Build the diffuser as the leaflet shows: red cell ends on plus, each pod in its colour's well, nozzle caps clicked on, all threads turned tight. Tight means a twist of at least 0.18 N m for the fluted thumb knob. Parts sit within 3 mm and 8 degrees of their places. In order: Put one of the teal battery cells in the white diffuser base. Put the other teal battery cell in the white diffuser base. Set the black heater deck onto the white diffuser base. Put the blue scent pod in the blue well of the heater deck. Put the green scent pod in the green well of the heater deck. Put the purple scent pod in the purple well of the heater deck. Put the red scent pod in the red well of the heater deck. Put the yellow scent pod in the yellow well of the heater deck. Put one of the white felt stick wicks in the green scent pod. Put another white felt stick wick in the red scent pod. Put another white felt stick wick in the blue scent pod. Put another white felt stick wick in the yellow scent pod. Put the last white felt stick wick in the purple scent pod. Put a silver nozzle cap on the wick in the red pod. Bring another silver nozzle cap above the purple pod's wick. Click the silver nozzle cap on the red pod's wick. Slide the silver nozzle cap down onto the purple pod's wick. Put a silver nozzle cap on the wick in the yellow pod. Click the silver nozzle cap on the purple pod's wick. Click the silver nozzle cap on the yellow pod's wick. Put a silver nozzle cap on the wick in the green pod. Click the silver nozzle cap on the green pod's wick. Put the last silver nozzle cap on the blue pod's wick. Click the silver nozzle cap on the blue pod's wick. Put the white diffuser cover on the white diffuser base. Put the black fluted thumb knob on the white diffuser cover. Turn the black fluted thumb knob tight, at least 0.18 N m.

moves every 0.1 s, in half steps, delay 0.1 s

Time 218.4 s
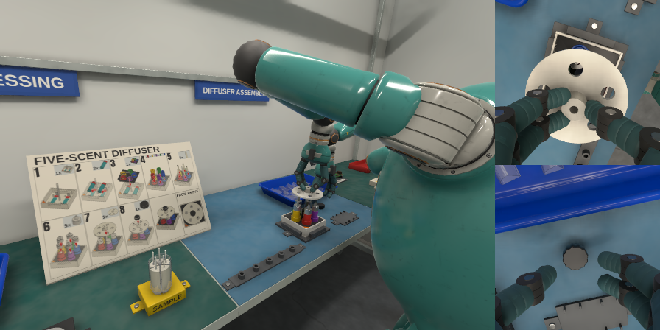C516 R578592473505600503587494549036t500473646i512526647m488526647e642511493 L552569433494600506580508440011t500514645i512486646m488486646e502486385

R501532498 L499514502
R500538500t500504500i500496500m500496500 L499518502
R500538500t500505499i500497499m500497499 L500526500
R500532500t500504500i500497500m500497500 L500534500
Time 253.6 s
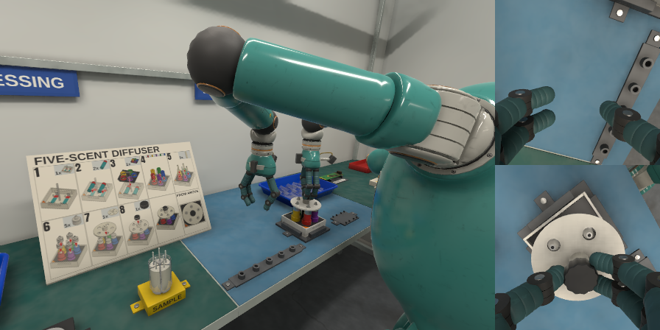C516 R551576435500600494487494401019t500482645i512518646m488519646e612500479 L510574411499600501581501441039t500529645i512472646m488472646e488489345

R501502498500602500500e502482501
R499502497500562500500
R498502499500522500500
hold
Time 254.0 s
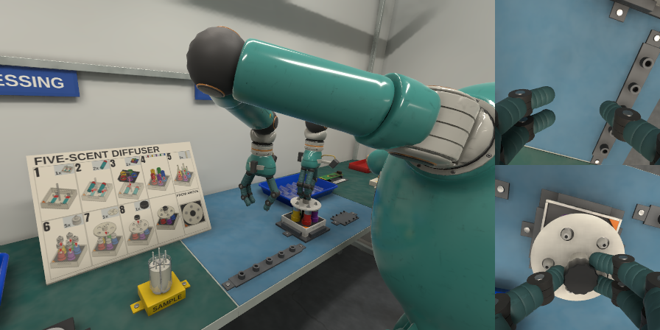C516 R552576435497600495442494419019t500482645i512518646m488519646e612497479 L510574411499600501581501441039t500529645i512472646m488472646e488489345

hold
R500500500500500500500
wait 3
Rt500521491i500484494m500482493
Rt500509497i500493498m500492498
Rt500499500i500501500m500501500
Rt500498500i500502500m500502500
Rt500498500i500503500m500503500
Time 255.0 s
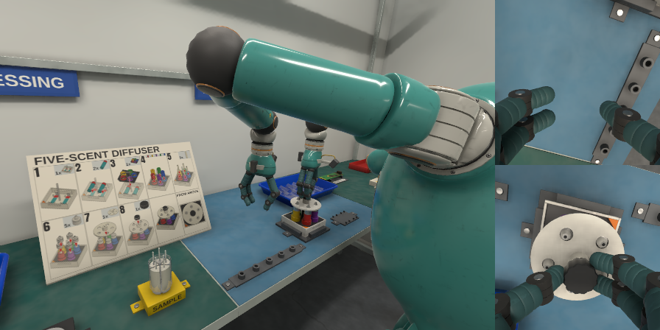C516 R552576435497600495441494419024t500480645i512520646m488521647e613497479 L510574411499600501581501441039t500529645i512472646m488472646e488489345

Rt500497500i500504500m500504500
hold
Rt500497500i500501500
Ri500501500
Rt500498500
R500500500500496500500
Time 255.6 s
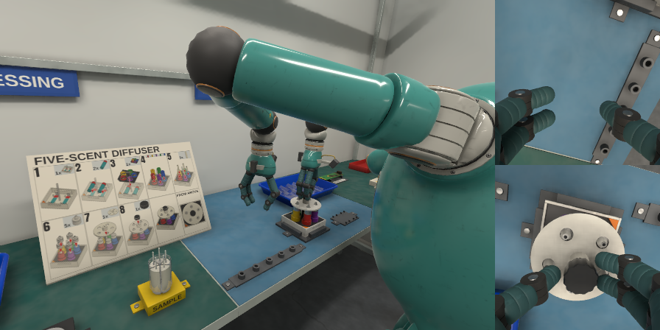C516 R552576435497600495441494419031t500476645i512524646m488525647e613497479 L510574411499600501581501441039t500529645i512472646m488472646e488489345

R498500499500462500500t500499500
R496500500500418500500
R496502500500396500500
R497502501500390500500
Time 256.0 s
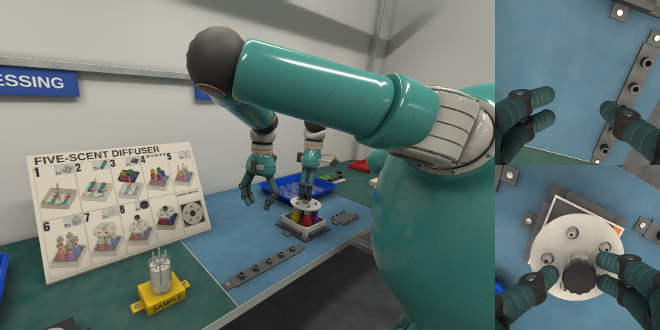C516 R551576435499600494479494402032t500475645i512524646m488525647e611499478 L510574411499600501581501441039t500529645i512472646m488472646e488489345

R497500501500390500500
R497498501500392500500
R498500499499390502500
R497500498499392502500
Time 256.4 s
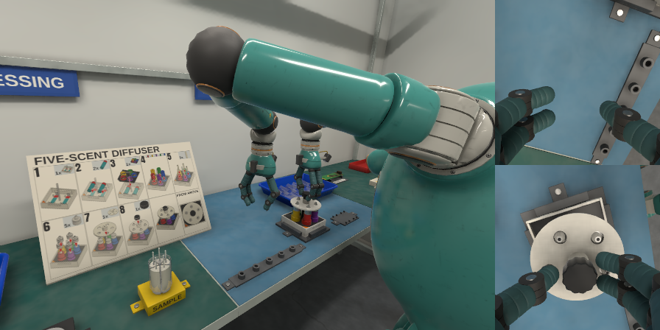C516 R551576435504600495558494419032t500475646i512524646m488525647e610502477 L510574411499600501581501441039t500529645i512472646m488472646e488489345

R498500499500390500500
R499500497500390500500
R499500497500392500500
R499500497499390502500
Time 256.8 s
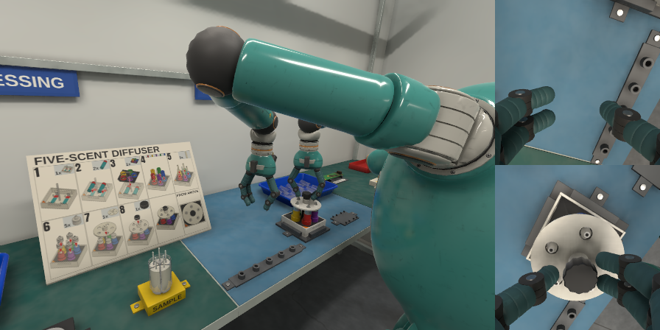C516 R551576435506600499599494488032t500475646i512524646m488525647e607503476 L510574411499600501581501441039t500529645i512472646m488472646e488489345

R499500497499390502500
R501500498500392500500
R502500497500392500500
R502500497500390500500
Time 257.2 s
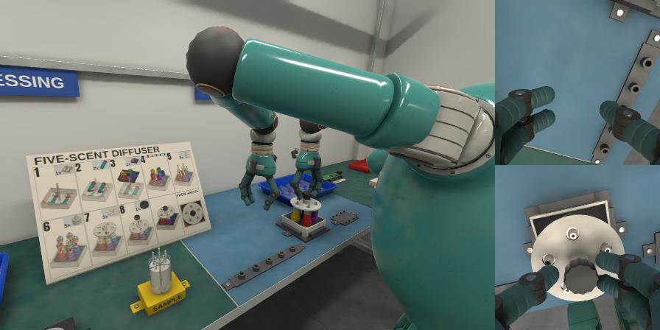C516 R551576434504600504576494565032t500475646i512524646m488525647e607503476 L510574411499600501581501441039t500529645i512472646m488472646e488489345

R501500498499390502500
R501500498499392502500e507494504
R502500501500392500500
R503498502500392500500
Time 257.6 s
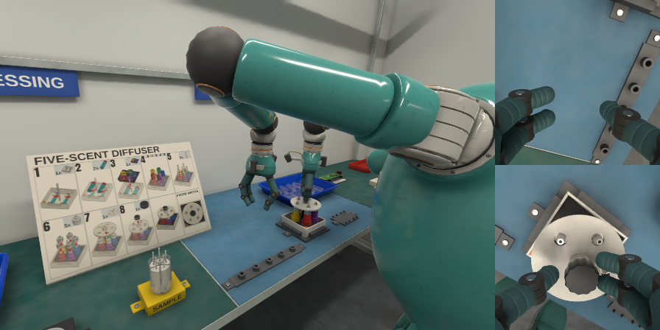C516 R551576434499600505503495600032t500475646i512524646m488525647e608503476 L510574411499600501581501441039t500529645i512472646m488472646e488489345

R504500500500390500500
R503500499500390500500
R502500501500392500500
R501500503500392500500
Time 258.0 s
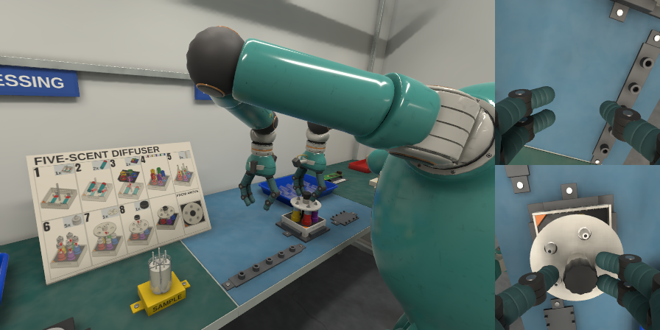C516 R551576434496600504427494569032t500475646i512524646m488525647e611503478 L510574411499600501581501441039t500529645i512472646m488472646e488489345

R501500503500392500500
R501500503498390499500
R501500503498390499500
R501500503500394500500t500503500i500498500m500497500
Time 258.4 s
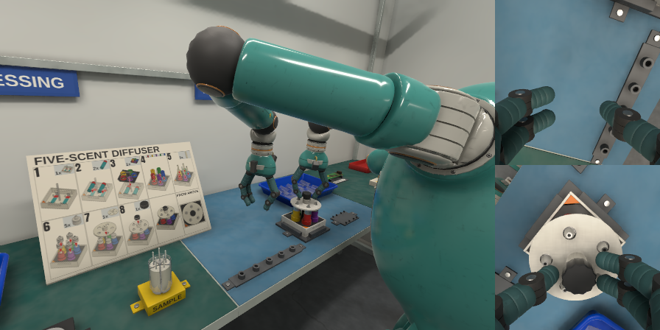C516 R552576434495600499400495493032t500475646i512524646m488525647e613504480 L510574411499600501581501441039t500529645i512472646m488472646e488489345

R501500503500428500500t500505500i500496500m500495500
R501500503500472500500t500505500m500495500
R500500500t500505500i500496501m500495500
Rt500500499i500496501m500494500
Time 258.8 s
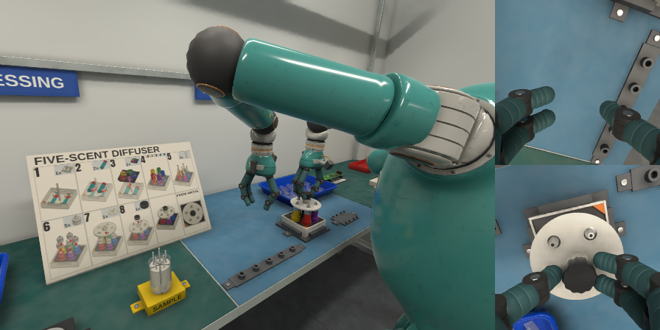C516 R552576435496600497412495452024t500479646i512521646m488520647e614505480 L510574411499600501581501441039t500529645i512472646m488472646e488489345

R500500500500500500500t500499500i500495500m500499500
Rt500504499i500497499m500497499
Rt500516495i500491496m500490496
Rt500525490i500484494m500483493
R500500500t500520492i500486495m500485495
Ri500486495m500485495
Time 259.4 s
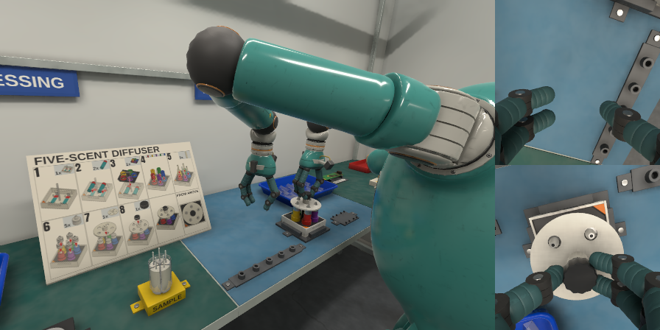C516 R552576435496600497412495452020t500481645i512518646m488519647e614505480 L510574411499600501581501441039t500529645i512472646m488472646e488489345

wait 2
R499500497500546500500
R499500497500592500500
R499500497500606500500e493488496
R499500497500608500500
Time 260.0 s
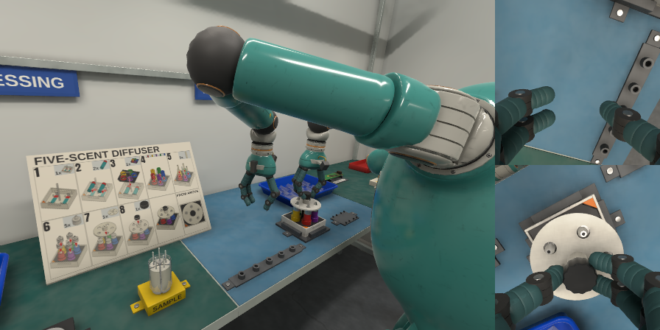C516 R552576434495600499400495494020t500481645i512518646m488519647e613504480 L510574411499600501581501441039t500529645i512472646m488472646e488489345

R498500496500610500500
R498500496500610500500
R497500498500608500500t500520492i500485495m500483494
R497500498500608500500t500519492i500486495m500484494
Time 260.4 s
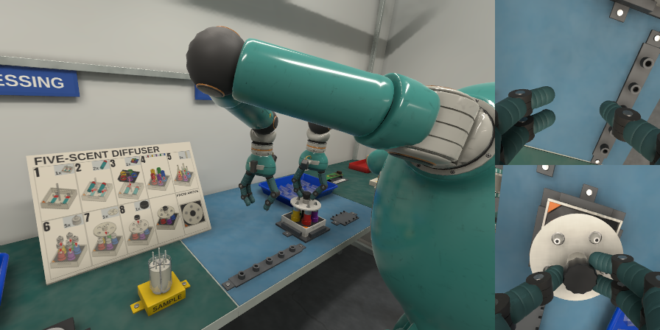C516 R552576434496600503429495570020t500481645i512518646m488519647e610503478 L510574411499600501581501441039t500529645i512472646m488472646e488489345

R497500498500608500500
R497500498500608500500t500521491i500484494m500482493
R496500500500608500500t500520491i500485494m500483493e489494491
R497500501500608500500t500521491i500484494m500482493
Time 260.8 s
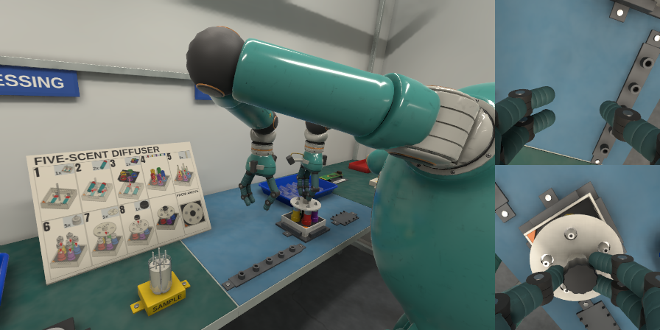C516 R551576434499600505503495600019t500482645i512518646m488519647e608503476 L510574411499600501581501441039t500529645i512472646m488472646e488489345

R497500501500608500500t500523489i500482493m500480492
R497502501501608498500t500525488i500481492m500478491
R497502501501608498500
R499500502500610500500
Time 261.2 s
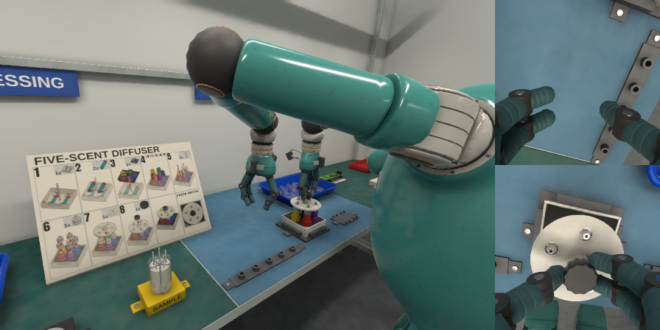C516 R551576434504600504575494566019t500482645i512518646m488519647e607503475 L510574411499600501581501441039t500529645i512472646m488472646e488489345

R499500502500610500500i500480492
R499502502500608500500
R499502502500602500500
R499500502500594500500e505492503
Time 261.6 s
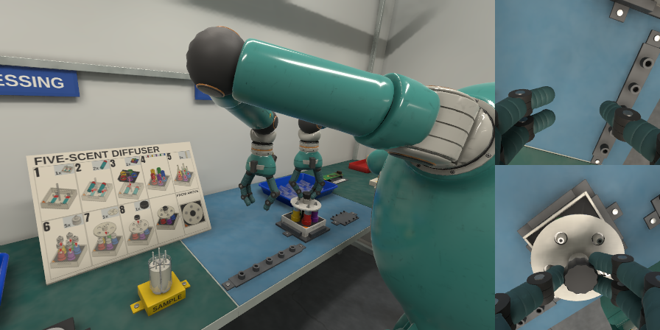C516 R551576435506600500599494491019t500482645i512518646m488519647e608503476 L510574411499600501581501441039t500529645i512472646m488472646e488489345

R500500500500580500500
R500502500500568500500
R502502501500562500500
R500502500500558500500
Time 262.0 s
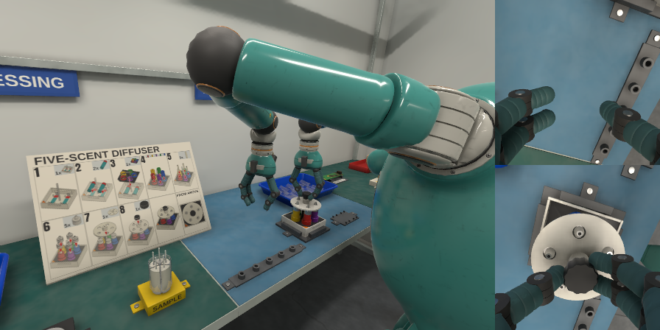C516 R551576435505600497578494438019t500482645i512518646m488519647e609502477 L510574411499600501581501441039t500529645i512472646m488472646e488489345

R500502500500544500500
R500500500500528500500
R500500500500522500500
R500502500500520500500
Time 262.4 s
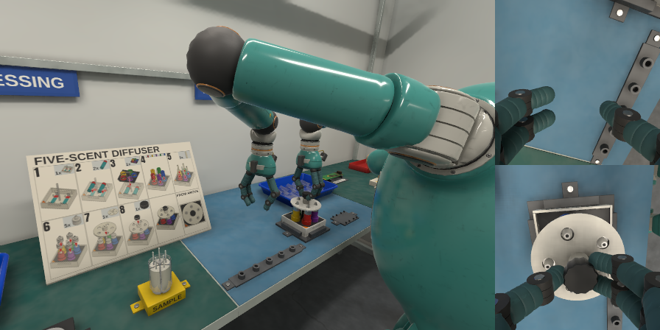C516 R551576435503600495557494418019t500482645i512518646m488518647e610502478 L510574411499600501581501441039t500529645i512472646m488472646e488489345

R498502499500520500500
R498500499500520500500
R501500498500520500500
R501502498500522500500
